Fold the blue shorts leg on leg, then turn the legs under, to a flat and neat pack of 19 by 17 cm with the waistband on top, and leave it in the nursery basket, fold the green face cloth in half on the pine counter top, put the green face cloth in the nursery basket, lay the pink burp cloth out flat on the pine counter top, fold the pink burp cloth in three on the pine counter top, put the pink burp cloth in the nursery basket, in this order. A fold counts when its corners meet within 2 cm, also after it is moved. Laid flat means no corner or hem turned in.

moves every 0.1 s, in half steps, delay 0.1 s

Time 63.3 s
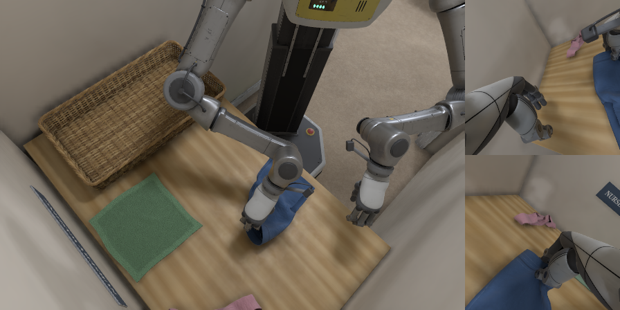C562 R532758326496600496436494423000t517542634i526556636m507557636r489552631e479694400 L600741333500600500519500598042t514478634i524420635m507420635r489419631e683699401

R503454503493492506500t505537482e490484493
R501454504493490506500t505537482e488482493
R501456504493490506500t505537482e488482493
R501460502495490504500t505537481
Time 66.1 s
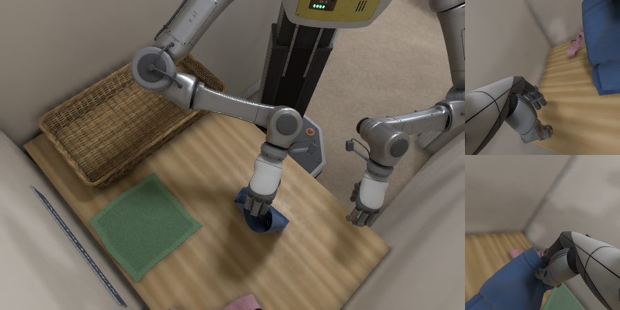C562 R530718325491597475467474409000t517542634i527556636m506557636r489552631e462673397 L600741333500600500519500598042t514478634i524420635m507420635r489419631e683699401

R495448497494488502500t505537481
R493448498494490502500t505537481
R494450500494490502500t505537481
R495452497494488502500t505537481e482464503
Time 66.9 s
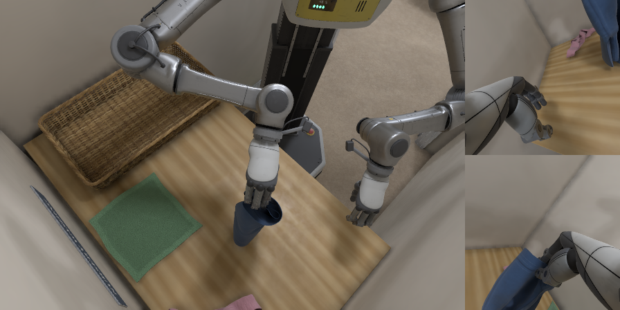C562 R527697322493594467483466408000t517543634i527556636m506557636r489552631e454660400 L600741333500600500519500598042t514478634i524420635m507420635r489419631e683699401

R496458499494490500500t505537481
R493460498494492500500t505537481
R493464498494494502500t505537481e489474505
R496466499496494501500t505537481
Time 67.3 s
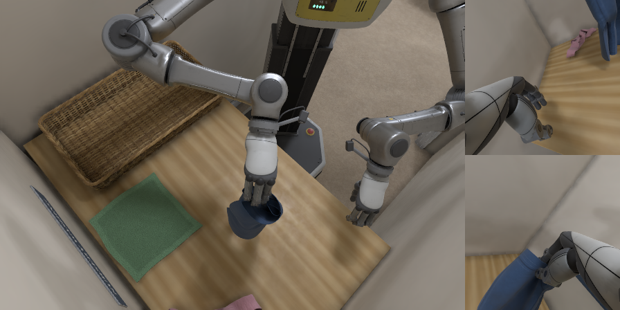C562 R526689321495593462489462408000t517543634i527556636m506557636r489552631e450655402 L600741333500600500519500598042t514478634i524420635m507420635r489419631e683699401

R498470499496494499500t505537481
R498472499496494499500t505537481
R498480501t505537481
Rt505537481
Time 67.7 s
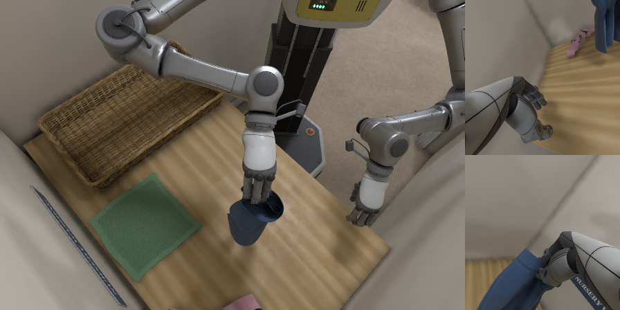C562 R525683320497591460493459409000t517543634i527556636m506557636r489552631e448650403 L600741333500600500519500598042t514478634i524420635m507420635r489419631e683699401

Rt505537481
Rt505537481
Rt505537481
Rt505537481
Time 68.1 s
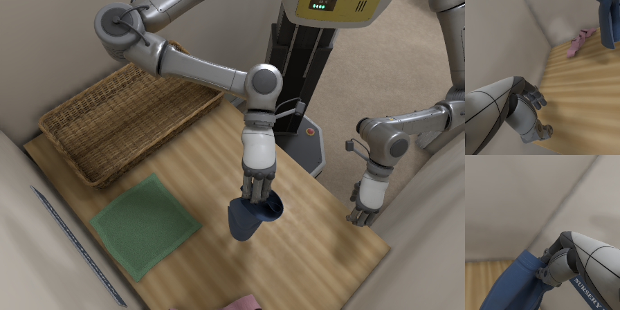C562 R525682320497591459493459409000t517543634i527556636m506557636r489552631e448650403 L600741333500600500519500598042t514478634i524420635m507420635r489419631e683699401

Rt505537481
Rt505537481
Rt505537481
Rt505537481
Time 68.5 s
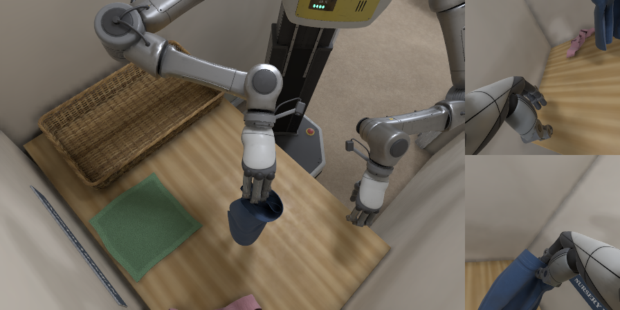C562 R525682320497591459493459409000t517543634i527556636m506557636r489552631e448650403 L600741333500600500519500598042t514478634i524420635m507420635r489419631e683699401

Rt505537481
Rt505537481
Rt505537481
Rt505537481
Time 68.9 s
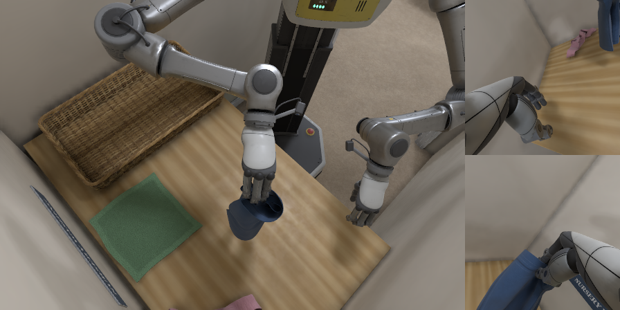C562 R525682320497591459493459409000t517543634i527556636m506557636r489552631e448650403 L600741333500600500519500598042t514478634i524420635m507420635r489419631e683699401

Rt505537481
Rt505537481
Rt505537481
Rt505537481
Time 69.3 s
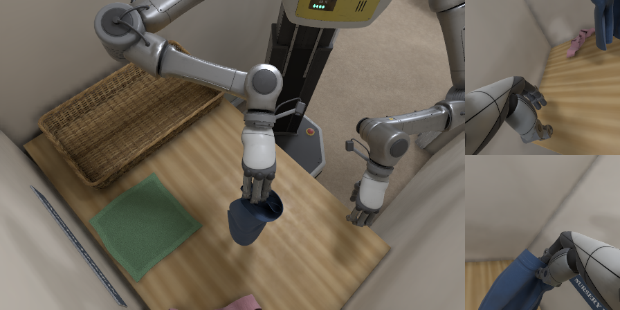C562 R525682320497591459493459409000t517543634i527556636m506557636r489552631e448650403 L600741333500600500519500598042t514478634i524420635m507420635r489419631e683699401

Rt505537481
Rt505537481
Rt505537481
Rt505537481
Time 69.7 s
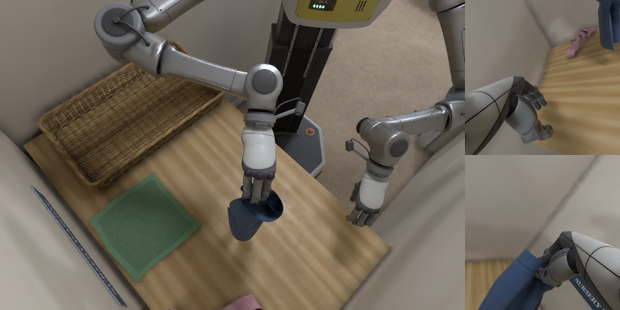C562 R525682320497591459493459409000t517543634i527556636m506557636r489552631e448650403 L600741333500600500519500598042t514478634i524420635m507420635r489419631e683699401

Rt505537481
Rt505537481
Rt505537481
Rt505537481
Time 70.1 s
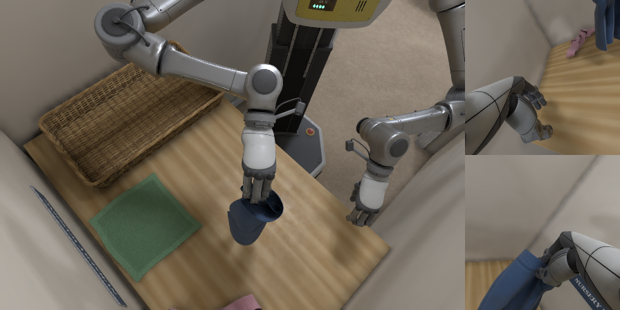C562 R525682320497591459493459409000t517543634i527556636m506557636r489552631e448650403 L600741333500600500519500598042t514478634i524420635m507420635r489419631e683699401

Rt505537481
Rt505537481
Rt505537481
Rt505537481
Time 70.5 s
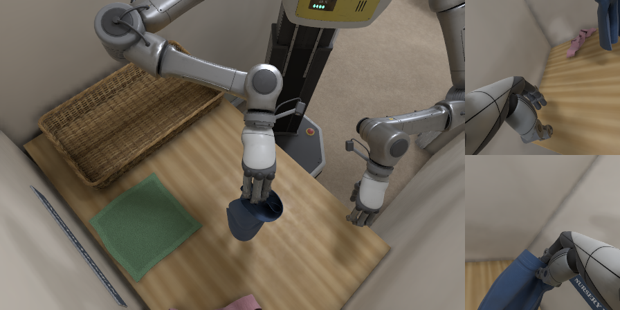C562 R525682320497591459493459409000t517543634i527556636m506557636r489552631e448650403 L600741333500600500519500598042t514478634i524420635m507420635r489419631e683699401

Rt505537481
Rt505537481
Rt505537481
Rt505537481
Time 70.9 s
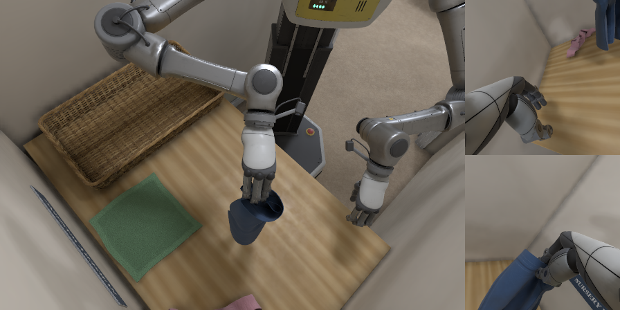C562 R525682320497591459493459409000t517543634i527556636m506557636r489552631e448650403 L600741333500600500519500598042t514478634i524420635m507420635r489419631e683699401

Rt505537481
Rt505537481
Rt505537481
Rt505537481
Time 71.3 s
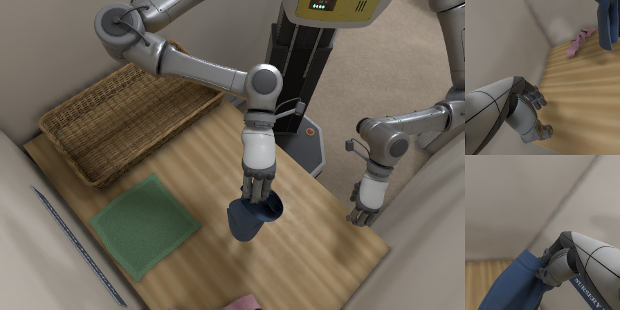C562 R525682320497591459493459409000t517543634i527556636m506557636r489552631e448650403 L600741333500600500519500598042t514478634i524420635m507420635r489419631e683699401

Rt505537481
R503498503t505537481e506528500
Rt505537481e516568504
R502498501501498502500t505537481e523596508
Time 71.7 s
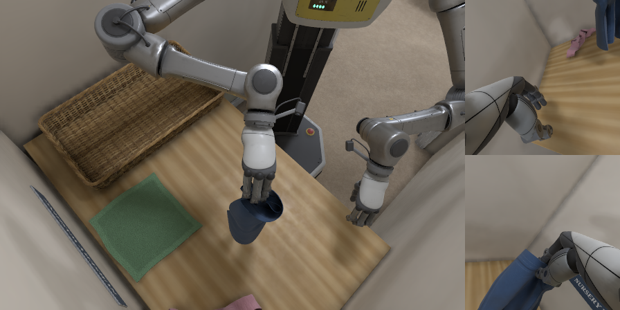C562 R525682320497591459493459409000t517543634i527556636m506557636r489552631e448652404 L600741333500600500519500598042t514478634i524420635m507420635r489419631e683699401

Rt505537481e534606509
R501498504498500501500t505537481e543610513
R501498504t505537481e553608512
Rt505537481e565604509
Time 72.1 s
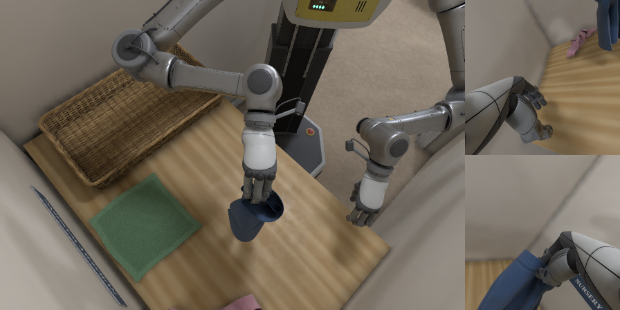C562 R525682320497591460494460409000t517543634i527556636m506557636r489552631e454673406 L600740333500600500519500598042t514478634i524420635m507420635r489419631e683699401

Rt505537481e575602508
Rt505537481e585596508
Rt505537481e595590507
Rt505537481e604582507
